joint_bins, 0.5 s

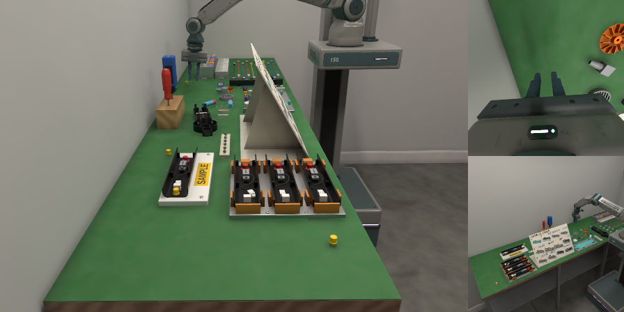R joints 73 68 -26 63 32 49 78, 108 -679 73, 0 -10 -100, 1 100 -10, 21. Torso joints 612. Base. Camera 1832 -487 446, -91 -1 -40, 0 100 -1

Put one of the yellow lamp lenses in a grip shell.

172 150 129 79 127 147 105 49 128 128 128 128
